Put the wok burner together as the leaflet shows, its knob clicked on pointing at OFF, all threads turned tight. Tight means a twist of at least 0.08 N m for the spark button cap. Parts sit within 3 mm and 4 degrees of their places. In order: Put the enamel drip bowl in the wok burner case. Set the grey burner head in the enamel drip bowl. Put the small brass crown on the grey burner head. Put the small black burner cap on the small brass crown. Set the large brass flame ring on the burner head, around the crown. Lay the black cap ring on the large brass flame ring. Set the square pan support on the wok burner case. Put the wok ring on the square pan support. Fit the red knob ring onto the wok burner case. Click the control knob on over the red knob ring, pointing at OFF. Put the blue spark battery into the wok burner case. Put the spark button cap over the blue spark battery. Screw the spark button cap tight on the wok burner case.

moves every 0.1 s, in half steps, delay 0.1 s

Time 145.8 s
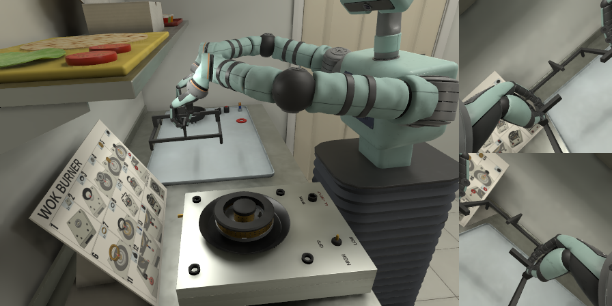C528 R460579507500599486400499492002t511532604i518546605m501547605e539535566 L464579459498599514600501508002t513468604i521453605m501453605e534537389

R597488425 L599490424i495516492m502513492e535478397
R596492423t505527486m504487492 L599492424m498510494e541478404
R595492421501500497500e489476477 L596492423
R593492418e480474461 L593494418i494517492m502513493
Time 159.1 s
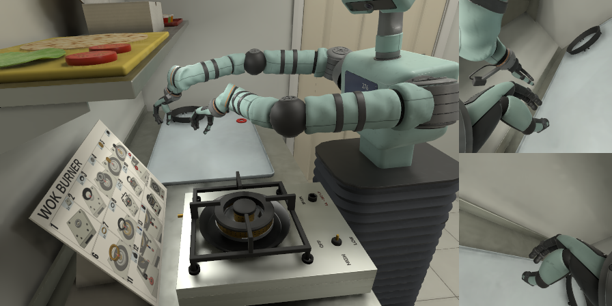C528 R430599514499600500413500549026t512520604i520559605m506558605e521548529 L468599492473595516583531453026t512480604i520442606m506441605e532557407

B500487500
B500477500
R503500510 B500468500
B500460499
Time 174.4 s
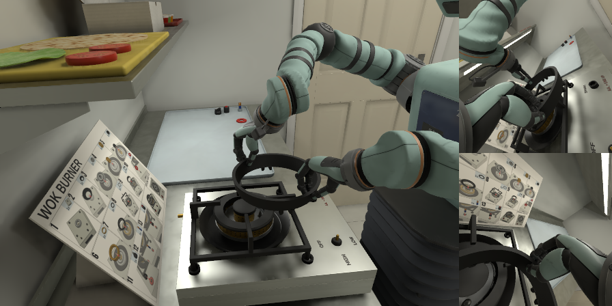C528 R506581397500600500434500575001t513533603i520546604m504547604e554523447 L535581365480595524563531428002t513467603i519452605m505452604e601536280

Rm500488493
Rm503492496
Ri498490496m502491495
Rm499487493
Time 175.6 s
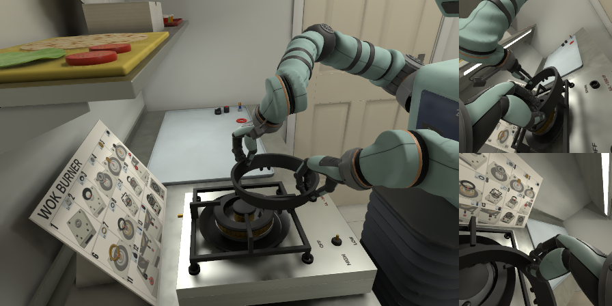C528 R503581397500600500434500575000t514533603i521546604m504546605e554524445 L532581365480595523562531428002t513467603i519452605m505453604e600536280

R448490491 L447490489
R448490491499502503500m501488493 L448490491500502500500
R459492494499502503500i498488495m503490495 L458492492499502503500
R473494497 L471492494499502503500
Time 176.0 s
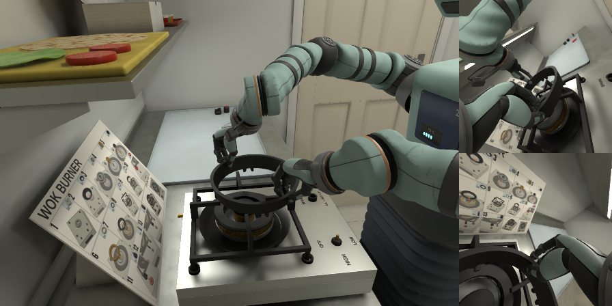C528 R491580395501600500435500576000t513533603i520546605m502546605e555531435 L520580362481595524561531427002t512467603i519452605m505453604e595539283

R486494499499502503500m502489494 L482494497
R495496503i496490495m500487492 L493496500
R500496504 L499496503
hold
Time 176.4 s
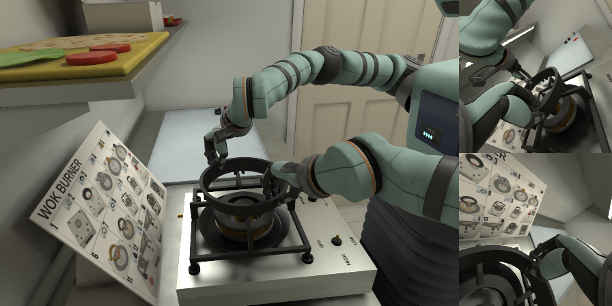C528 R488581394500600500436500577000t513533603i520546605m503546605e555534432 L517581361480595524561531427002t512467603i519452605m505453604e593540284

R505494504500500500500
Rt503523489i497488495m501488493
hold
hold
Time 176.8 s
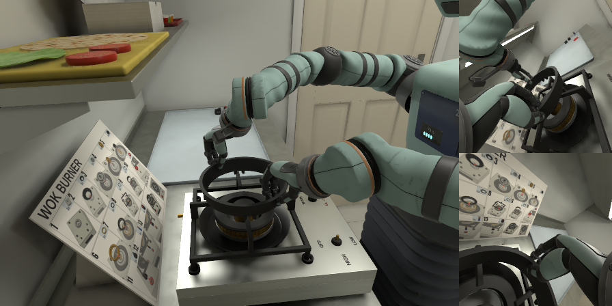C528 R488581394500600500436500577000t512533603i518546605m500546604e555535432 L517581361480595524561531427002t512467603i519452605m505453604e593540284

hold
R505494504i499487494m504489494
R506494506
L502492503
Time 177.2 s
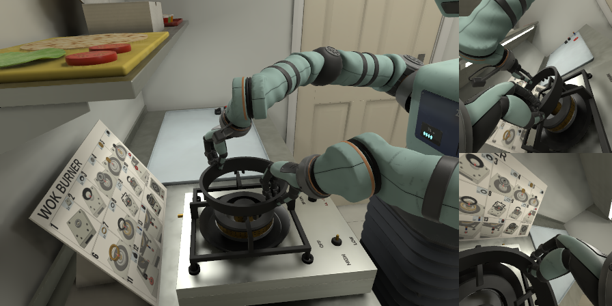C528 R488581394500600500436500577000t513533603i520545605m506546605e555535432 L517581361480595524561531427002t512467603i519452605m505453604e593540284

Ri497489495m498487492
hold
Rt501524488m496486491 L505494504
hold
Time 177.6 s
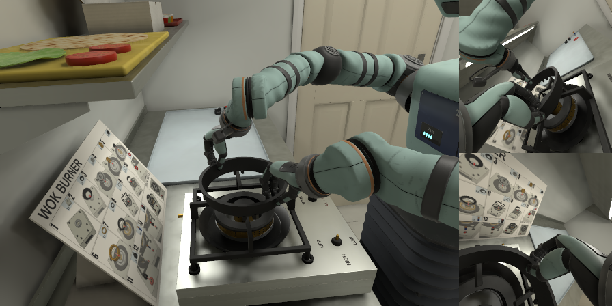C528 R488581394500600500436500577000t514533604i520546605m508546605e555534432 L517581361480595524561531427002t512467603i519452605m505453604e593540284

R506498506500502500500 L503496505500502500500
R506504510501502497500 L502502508501502497500
R504506511 L501504506501502497500
R504504507 L500504504
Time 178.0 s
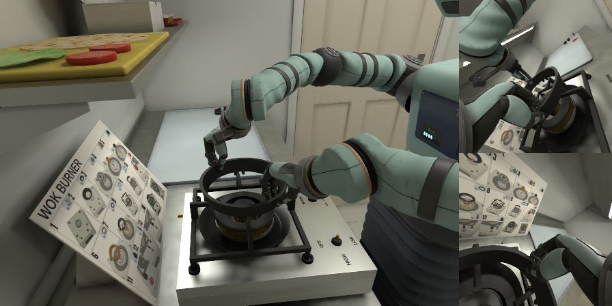C528 R488582395501600501436500577000t513533603i520546605m506546604e555535432 L517582362482595525561530427002t512467603i519452605m505453604e592541284

R506500506502502499500
L506496503
R506496503500500500500 L506496503
hold
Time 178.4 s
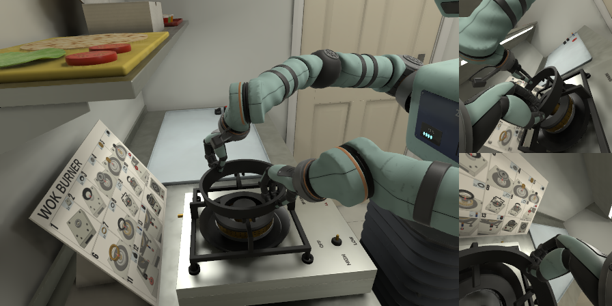C528 R488583395502600501437500578000t513533603i520546605m506546604e555536432 L517583362482595525561530426002t512467603i519452605m505453604e592542284

hold
Lt501478489i499512495
hold
hold
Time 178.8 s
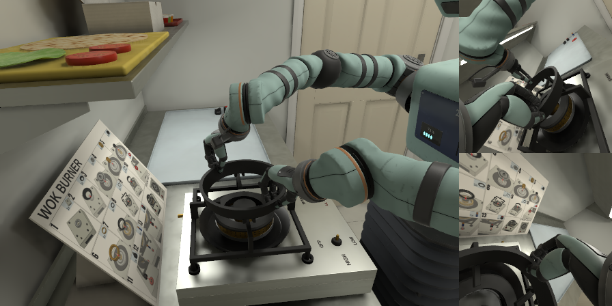C528 R488584395502600501437500577000t513533603i520546605m506546604e555536432 L517583362482595525561530426002t513467603i521452605m505453604e592542284

Lt501478488i497511495
R506494503498500501500 L504494502
R504494502
R504496502 L504496502
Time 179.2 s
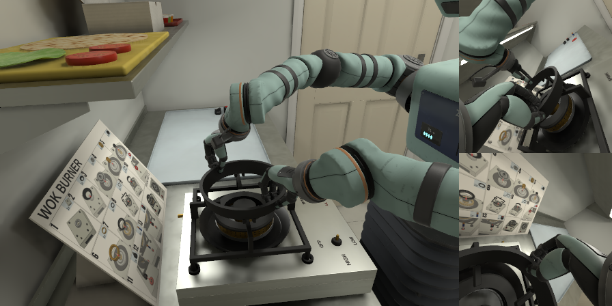C528 R488584395502600501437501577000t513533603i520546605m506546604e555536432 L517583362482595525561530426002t513467603i520452605m505453604e592542284

R506498503 L504498502
R506500503499500503500 L504500502
R505504504 L504502502
R505504504500500500500 L504504502
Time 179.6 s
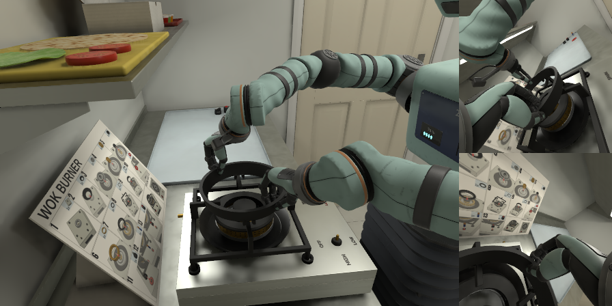C528 R488585395501600500437500577000t513533603i520546605m506546604e555537432 L517585362482595525561530426002t513467603i519452605m505453604e592542284

R505504504 L504506502
R505504504 L505504504
L505500504
R506496503
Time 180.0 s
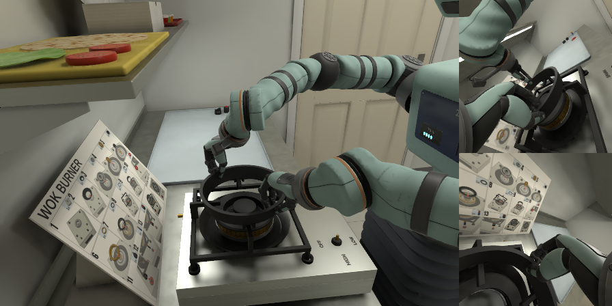C528 R488587395501600501437500577000t513533603i520546605m506546604e555538432 L517587362482595525561530426002t513467603i519452605m505453604e591543284

L504494502
hold
hold
R505494504
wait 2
R505496504t501517493i498492497m499490495 L504498502t500484493i499508497m499507496
Rt500505498i500498499m500497498 L504496502t500495498i500502499m500502499
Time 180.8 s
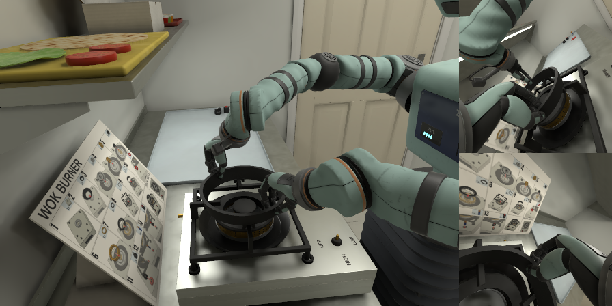C528 R488587395501600500437500577000t513533603i520546605m506546604e555538432 L517587362482595525561530426002t513467603i519452605m505453604e591544284

Rt500499500i500501500m500501500 Lt500501500i500499500m500499500
R505496504t500499500i500501500m500501500 Lt500501500i500499500m500499500
Rt500499500i500502500m500502500 Lt500501500i500498500m500498500
R505496504t500498500i500502500m500502500 Lt500502500i500498500m500498500
Rt500494500i500507500m500506500 L502496503t500506500i500494500m500494500
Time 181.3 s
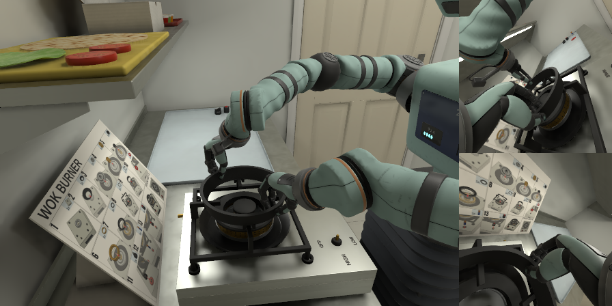C528 R488587395501600501437500577006t513530604i520548605m506549605e555538432 L517587362482595525560531426007t513470603i520449605m505450604e591544284

Rt500492500i500508500m500507500 Lt500507500
Lt500506501m500495501
hold
Lt500502501
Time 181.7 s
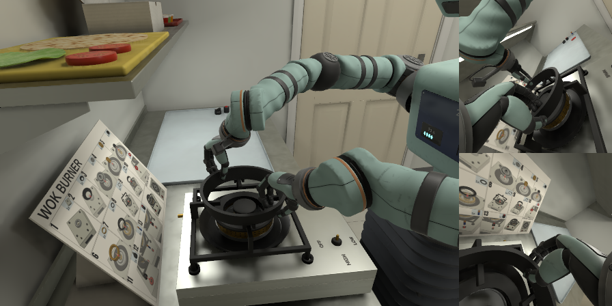C528 R488587395501600501437500577021t513523604i520556605m506556605e555538432 L517587362482595525560530426021t513477604i520444605m505444605e591544284

hold
Rm500501500
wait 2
R505494504 L504494502
R505490504 L504490502
R504484502 L502484503
R505476504 L502476503
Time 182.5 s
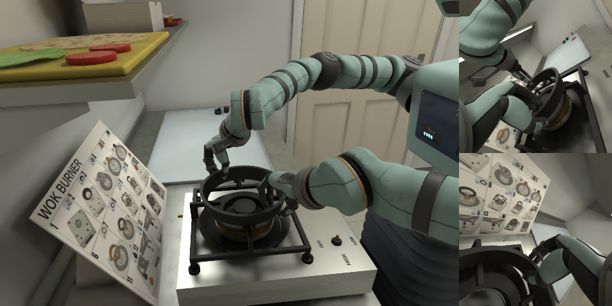C528 R488586395501600501437500577022t513522604i520556605m506557605e555537432 L517586362482595525560530426022t513478604i520444605m505444605e591543284

R504462507 L504460502
R506456518 L504448500498498501500e502474503
R510464552500498500500 L507448492497496499500e507470500
R514478587500496500500 L508456486496496498500
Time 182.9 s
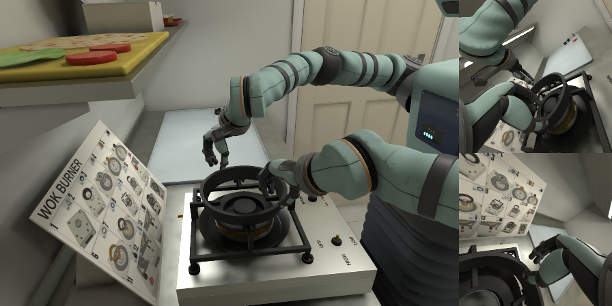C528 R489579397501600501436500577022t513522604i520556605m506557605e554531439 L517577361482595524561530427022t513478604i520444605m505444605e593538284

R516502611500494500500 L511474482496494498500
R516518623 L509488476496492498500
R517522624499496498500 L510494473495494496500
R516524623500494500500 L511494471495494496500
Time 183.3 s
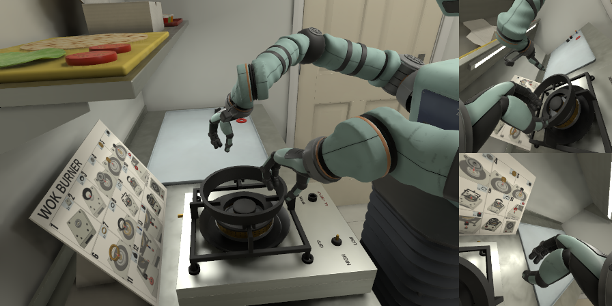C528 R491580422500600500434500575022t513522604i520556605m506557605e552525468 L519573356483596520565527429022t513478604i520444605m505444605e597535282

R516524623500494500500 L510492473495492496500
R518522623 L510492473495492496500
R518524623501496497500 L511494475495494496500
R516524623502494499500 L511494475495494496500
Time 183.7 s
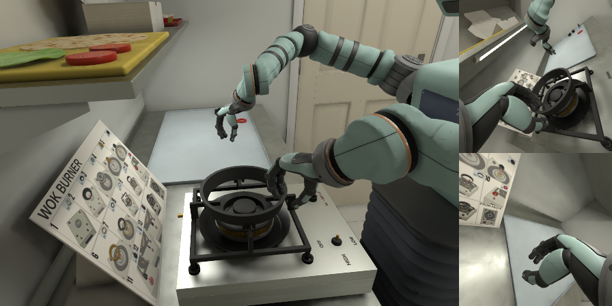C528 R495586448500600500431500572022t513522604i520556605m506557605e558527493 L521572349485597516570522432022t513478604i520444605m505444605e601534281

R515522621500494500500 L510494473495492496500
R515522621500496500500 L512494472495492496500
R515522618500496500500 L510494473495494496500
R515522618500496500500 L509494472495494496500
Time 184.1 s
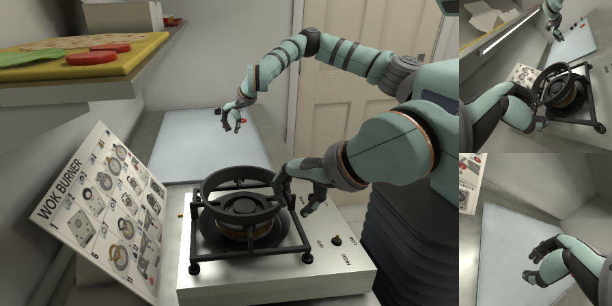C528 R498592475500600500427500569022t513522604i520556605m506557605e570532513 L523571343487598512574518435022t513478604i520444605m505444605e605532279

R516522620500496500500 L511494471495494496500
R516522620500494500500 L512494472495492496500
R516522620500494500500 L510494473495492496500
R516522620501496502500 L510494473495494496500
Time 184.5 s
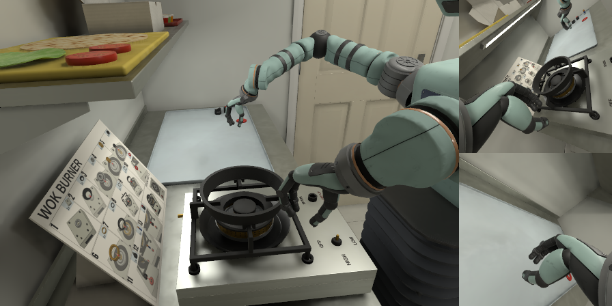C528 R501597502500600499425501566022t513522604i520556605m506557605e583535525 L525571337490599508578513439022t513478604i520444605m505444605e608531278

R515522618501496502500 L511494471495494496500
R515522618500494500500 L511494471496492498500
R515522618500494500500 L509494472498492497500
R515522618501496502500 L509494472497494495500
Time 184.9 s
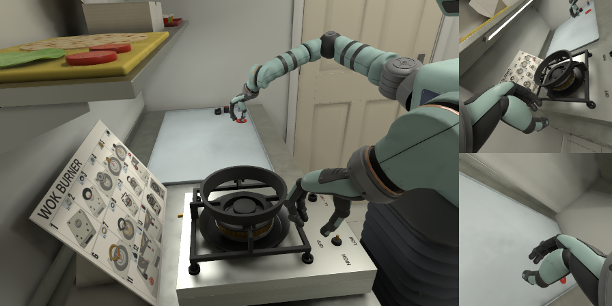C528 R504603529500600499422501563022t513522604i520556605m506557605e593537530 L526570330492600505581509443022t513478604i520444605m505444605e612531277

R515522618501496502500 L511494471495494496500
R515522618500494500500e503506501 L511494471495492496500
R515522618501494502500e493514500 L511494471497492495500
R515520614503496501500 L509494472497494495500
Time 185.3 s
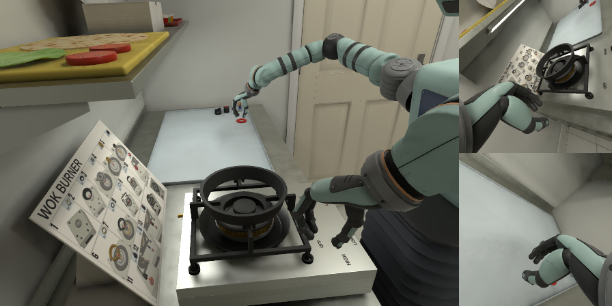C528 R507609555500600499420501559022t513522604i520556605m506557605e595539532 L528569324496600502585505447022t513478604i520444605m505444605e615530276

R515520602502496499500 L508494474497494495500
R512516588501496502500 L509494479498494497500
R508512565501496502500 L507496484499496498500
R506508543 L505496488499498498500
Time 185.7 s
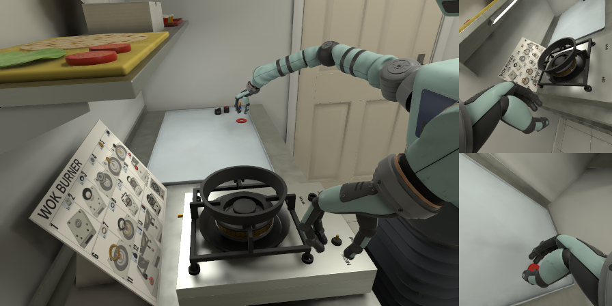C528 R509613577500600499418500557022t513522604i520556605m506557605e590547531 L530568319499600500587501451022t513478604i520444605m505444605e617530276

R504502519
L502498496
L503498498
hold
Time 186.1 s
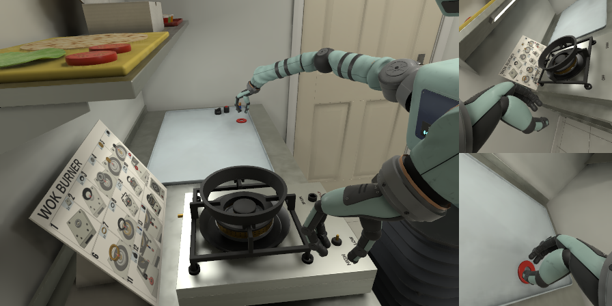C528 R510614581500600500417500556022t513522604i520556605m506557605e589550530 L530568318499600500587500451022t513478604i520444605m505444605e617530276

hold
hold
R501496497 L502498496
R500496493 L501498495
R500496493 L501498495
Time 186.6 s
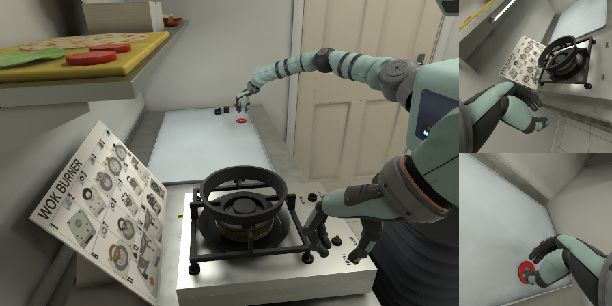C528 R510614581500600500418500557022t513522604i520556605m506557605e589550530 L530568317499600500587500451022t513478604i520444605m505444605e617530276

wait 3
Rt500499501i500501501
Rt499494502i499508502m499494497
Rt499483502i497519502m498483484
Rt500474500i497527499m499480469
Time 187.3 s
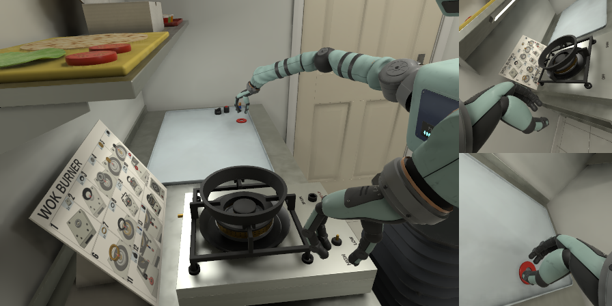C528 R509614581500600500418500557027t512518605i519562607m505553603e589549530 L530568317499600500587500451022t513478604i520444605m505444605e617530276

Rt500474497i495523496m501488466
Ri495514496m501496477
hold
Rt501497499m500500495
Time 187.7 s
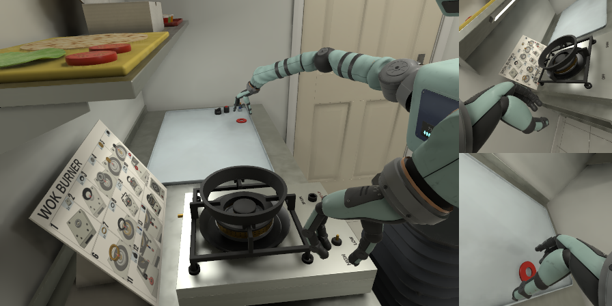C528 R509614581500600500417500557057t512491604i514586605m505536566e589549530 L530568317499600500587500451022t513478604i520444605m505444605e617530276

hold
hold
B499493501
B499481502
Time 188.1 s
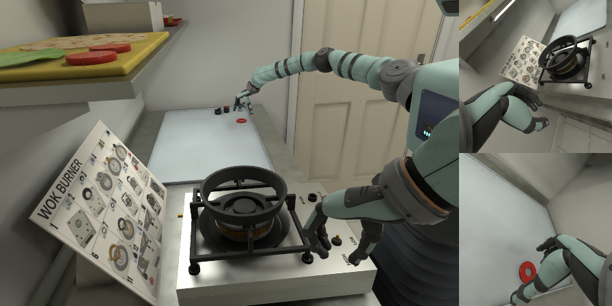C528 R509614581500600500417500557060t513490603i513587604m505536563e589549531 L530569317499600500587500451022t513478604i520444605m505444605e617530277

B498473503
B498475502
B499487501
L503500494500500500500
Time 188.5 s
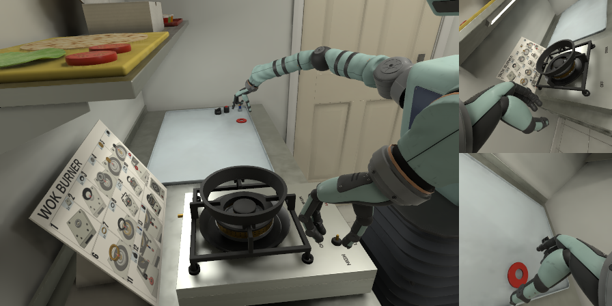C528 R508616591500600499417500556060t513490603i513588604m505536563e588549540 L530568328499600499588500452022t513478604i520444605m505444605e618530286

hold
L503504477
hold
R503508510
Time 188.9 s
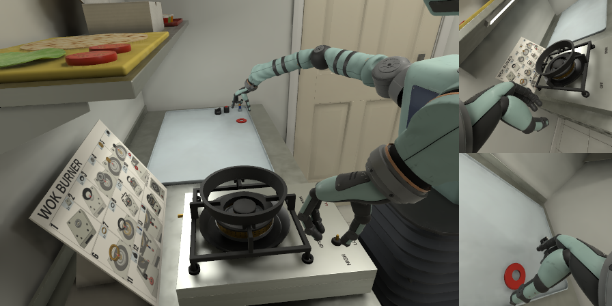C528 R508613588500600501417499556060t513490603i513588604m505536563e588549540 L531569324500600500588501452022t513478604i520444605m505444605e618530286

hold
hold
hold
hold
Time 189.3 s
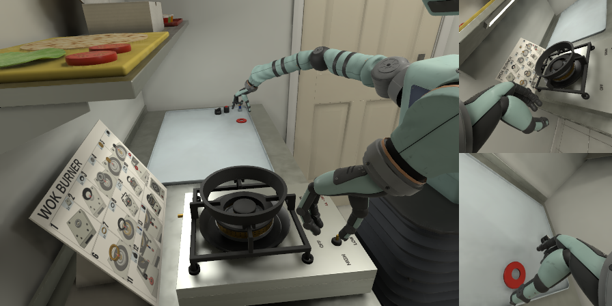C528 R508615590500600500417500556060t513490603i513588604m505536563e588550540 L530568327499600499588500452022t513478604i520444605m505444605e618530286

hold
hold
hold
hold
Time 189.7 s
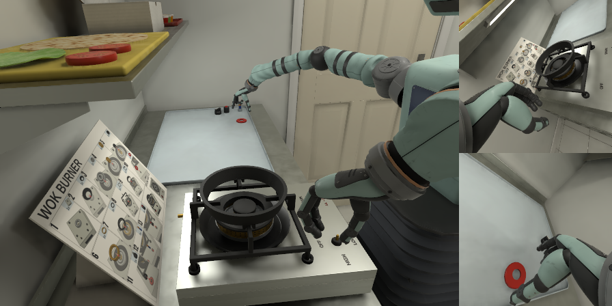C528 R508614590500600500417500556060t513490603i513588604m505536563e588550540 L530569326500600500588500452022t513478604i520444605m505444605e618530286

hold
R503502498t500507501i500496501
R504512500t500510498i500491499
R504522502t500509497i500493499
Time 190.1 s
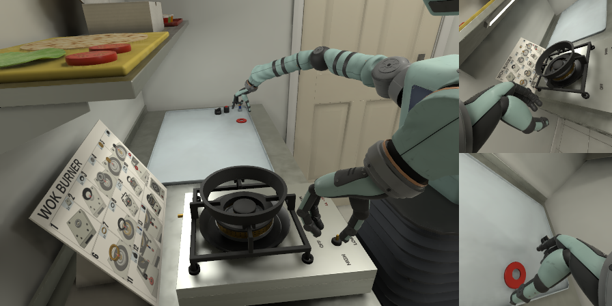C528 R508616590500600500417500556055t513493604i513585605m505536563e587551540 L530568326499600500588500452022t513478604i520444605m505444605e618530286

R505530504t499505496i500497497
R505534504t500503500i500498500
R505534504t500510501i500489500m500500498
R503530501t499500499i500499497m500500499
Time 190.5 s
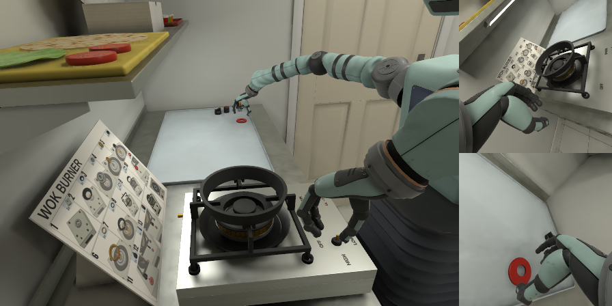C528 R508623591500600500417500556043t513501601i513578604m505536563e585556539 L530568326500600500588500452022t513478604i520444605m505444605e618530286

R503524498t498498498
R503514498m500500501
R502508499t501498499
R502502499t500499500
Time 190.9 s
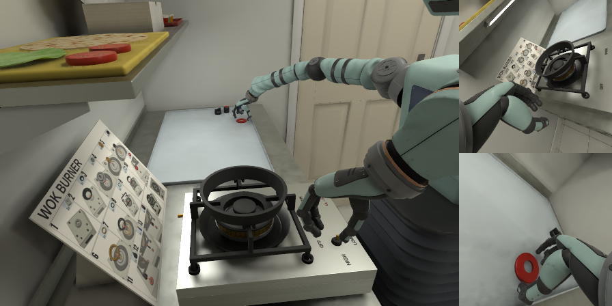C528 R509628591500600500417500556043t511502600i513577601m505536562e584560538 L530568326500600500588500452022t513478604i520444605m505444605e618530286

R502498499
Rt501500500
Rt501500500
hold
hold
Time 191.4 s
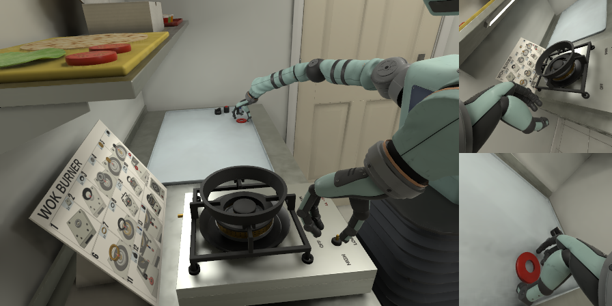C528 R508629591500600500417500556043t513501600i513578601m505536562e584560538 L530568326500600500588500452022t513478604i520444605m505444605e618530286

hold
R502502496t500505494i500495494
R504510495
R502510496t500504494i500495494
R502506499t500504495i500496495
R503502498t500504497i500495497
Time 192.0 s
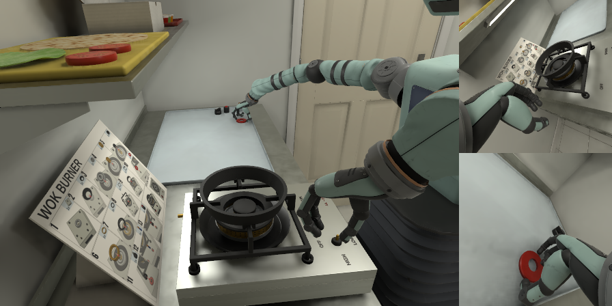C528 R508631591500600500417500556035t513507593i513571594m505536562e583562537 L530568326500600500588500452022t513478604i520444605m505444605e618530286

R503500498t500506498i500496498
Rt500501500i500499500
Rt500503500i500497500m500500499
Rt500503500i501496500m500500497
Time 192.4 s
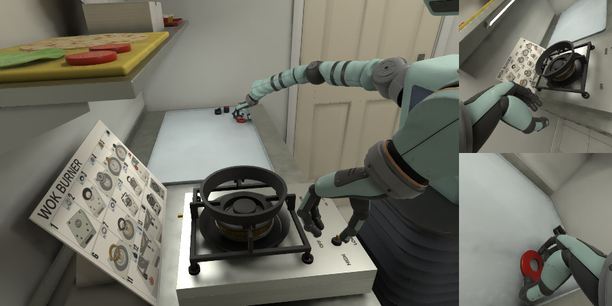C528 R509632591500600500417500556031t513510591i513569592m505536562e583563538 L530568326499600500588500452022t513478604i520444605m505444605e618530286

hold
Rm500500497
R502496499
R502492499m500500498
R502486499
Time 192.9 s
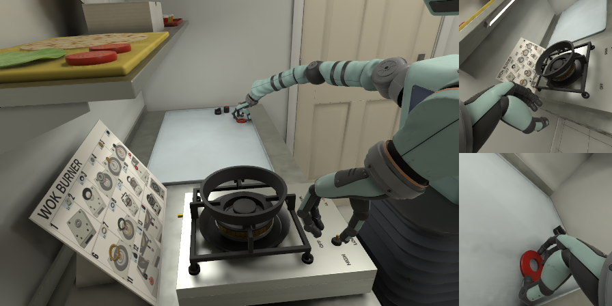C528 R508632591500600500417500556030t513510591i513569592m505537558e584562538 L530569326500600500588500452022t513478604i520444605m505444605e618530286

R503478498
R503470498t500505499i500496499m500500498
R503456494t500507498i500494498
R504448486500498500500t500501499i500498500m500500505
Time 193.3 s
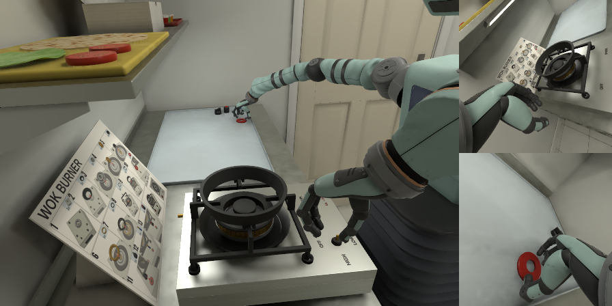C528 R508627591500600500417500556024t513514591i514564591m505537557e586557539 L530568326500600500588500452022t513478604i520444605m505444605e618530286

R505462488t501502500i501496501
Ri501496501
Rt501502500i501495500
Rt500503500i500495500
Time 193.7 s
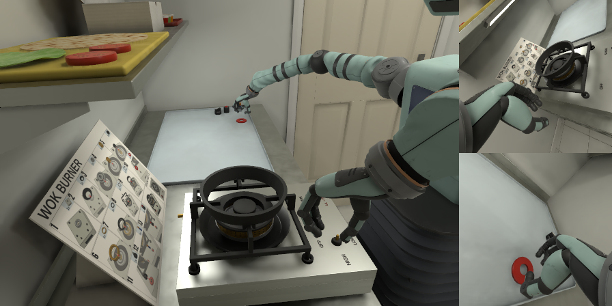C528 R509621589500600500417500555018t514517590i514559592m505536562e588553540 L530568326499600500588500452022t513478604i520444605m505444605e618530286

R502496499t500504500i500495500
Rt500504500i500495500
Rt501504500i501495500
Rt501503500i501495500
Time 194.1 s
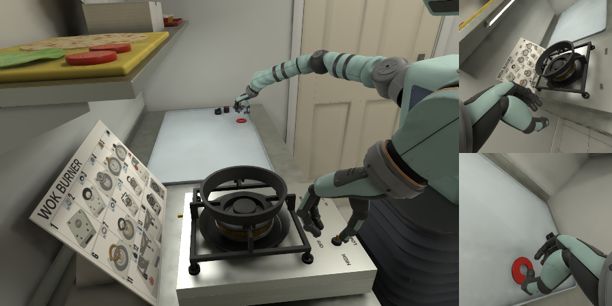C528 R509621589500600500417500555011t514521590i515553592m505536562e588553540 L530568326500600500588500452022t513478604i520444605m505444605e618530286

Rt501503500i501495500
Rt500503500i500495500
R503488501t499495500i498510500
R502474503t499489500i498517499
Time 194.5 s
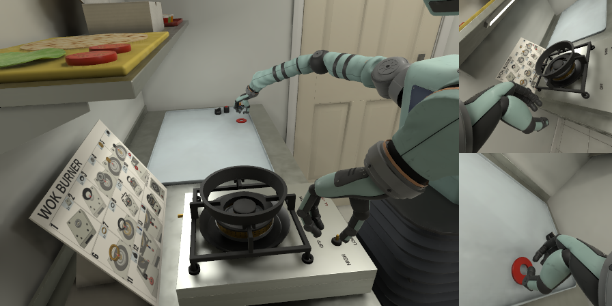C528 R509621589500600500417500555005t515525591i515548592m505536562e588553540 L530568326500600500588500452022t513478604i520444605m505444605e618530286

R501466506t498485502i498521501
R501466506500502500500t499483507i499519507
R500472504t499486509i499513509
R501482502i500507506
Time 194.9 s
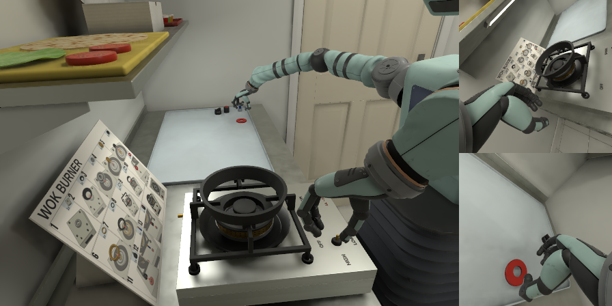C528 R509615591500600500417500556035t513507596i513573597m505537562e588551540 L530568326499600500588500452022t513478604i520444605m505444605e618530286

Ri500502502
Rt500499500
hold
hold
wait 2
